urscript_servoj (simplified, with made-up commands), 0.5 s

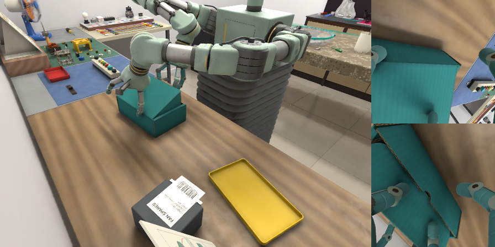R joints 115 20 -108 131 -129 89 141, 427 -46 99, 42 4 -91, -54 81 -21, 73, tips 0 -45 146, 39 22 147, -38 22 146. L joints 96 15 -92 71 -90 75 -1, 595 -52 113, 5 -52 -85, 83 -45 32, 138, tips 0 76 147, 69 -36 146, -67 -39 147. Torso joints 245. Base. Camera 874 622 512, -50 -63 -60, -79 62 1
right: servoj([2.0064, 0.3539, -1.8810, 2.2945, -2.2495, 1.5455, 2.4669])
right: rq_move(124)
right: set_thumb([0.000, -0.045, 0.146])
right: set_index([0.039, 0.022, 0.147])
right: set_middle([-0.038, 0.022, 0.146])
left: servoj([1.6776, 0.2684, -1.6068, 1.2466, -1.5623, 1.3142, -0.0215])
left: rq_move(7)
left: set_thumb([0.000, 0.076, 0.147])
left: set_index([0.069, -0.036, 0.146])
left: set_middle([-0.067, -0.039, 0.147])
set_torso([0.245])
set_base([0.000, 0.000, 0.0000])

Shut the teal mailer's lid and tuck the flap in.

right: servoj([1.9809, 0.3469, -1.8969, 2.3165, -2.2928, 1.5507, 2.5021])
right: rq_move(120)
right: set_thumb([0.000, -0.045, 0.147])
right: set_middle([-0.041, 0.021, 0.147])
left: servoj([1.7136, 0.2161, -1.6592, 1.2227, -1.5882, 1.3701, -0.0556])
left: rq_move(14)
left: set_thumb([0.000, 0.076, 0.146])
left: set_index([0.061, -0.041, 0.147])
left: set_middle([-0.065, -0.038, 0.147])
set_base([0.000, 0.000, 0.0004])
